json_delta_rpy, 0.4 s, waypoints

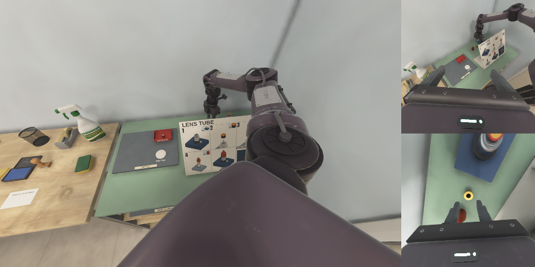R 460 -590 87, 0 0 -100, -96 29 0, 40. L 488 108 563, 12 -81 -57, -99 -9 -7, 110. Base. Head -50 51. Camera 106 -60 709, 40 -49 -77, -77 -64 0

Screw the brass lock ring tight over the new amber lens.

{"right": {"position": {"x": -0.4, "y": -0.8, "z": -71.1}, "rotation": {"roll": 0.1, "pitch": 0.1, "yaw": -6.5}}, "left": {"position": {"x": -0.6, "y": -0.9, "z": 0.2}, "rotation": {"roll": 0.0, "pitch": 0.0, "yaw": -0.1}}, "base": {"forward": 0.0, "left": 0.2, "turn_left": 0.0}}
